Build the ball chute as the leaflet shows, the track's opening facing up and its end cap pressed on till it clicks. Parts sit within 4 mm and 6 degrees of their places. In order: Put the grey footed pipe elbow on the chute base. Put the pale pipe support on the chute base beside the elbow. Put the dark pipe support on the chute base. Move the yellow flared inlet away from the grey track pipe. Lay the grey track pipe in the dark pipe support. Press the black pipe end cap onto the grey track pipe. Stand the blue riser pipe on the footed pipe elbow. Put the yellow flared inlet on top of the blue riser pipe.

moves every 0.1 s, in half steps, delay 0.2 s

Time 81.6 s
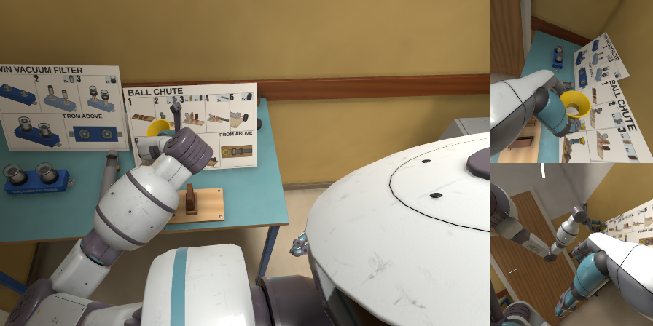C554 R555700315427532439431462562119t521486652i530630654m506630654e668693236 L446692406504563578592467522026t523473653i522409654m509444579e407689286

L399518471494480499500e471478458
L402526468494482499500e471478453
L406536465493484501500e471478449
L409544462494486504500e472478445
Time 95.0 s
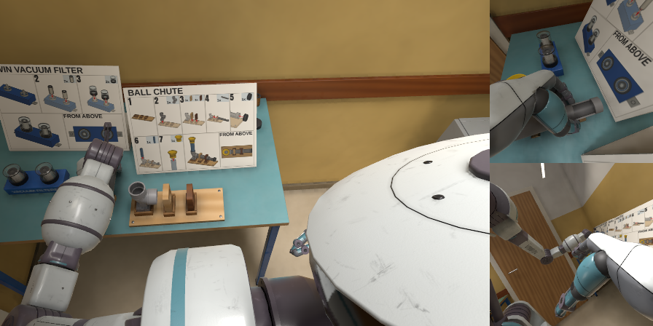C554 R555700315427532439431462562119t521486652i530630654m506630654e668693236 L397744411520589541596474510040t521475653i530415655m506415654e406691276

Lm500504500
Lm500501500
Lt500490499i500506499m500502499
Lt501481496i500512497m500504498
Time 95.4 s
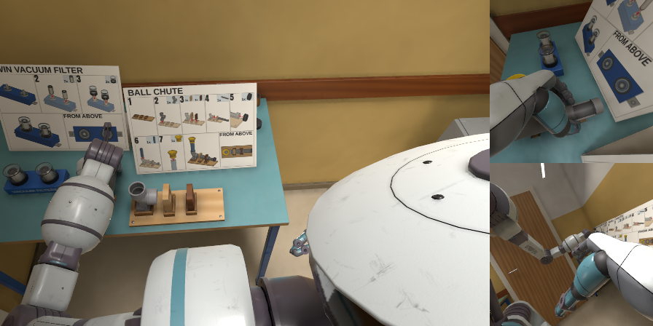C554 R555700315427532439431462562119t521486652i530630654m506630654e668693236 L397744411520589541596474510039t521476653i530414655m506419655e406691276

Lt502474494i500516496m500507497
Lt502478495i500512497m500508497
Lt501478495i500513497m501510497
hold
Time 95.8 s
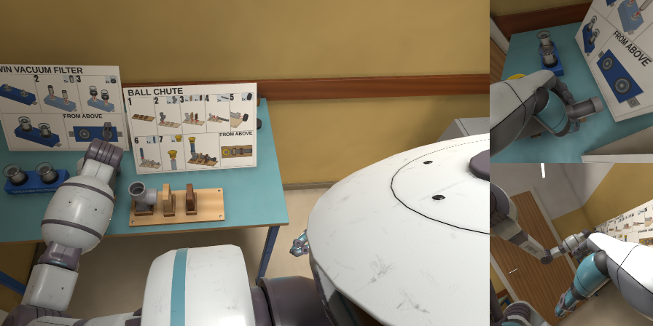C554 R555700315427532439431462562119t521486652i530630654m506630654e668693236 L397744411520589541596474510033t522471653i530418654m505418654e406691276

hold
hold
L500476500
L501448498
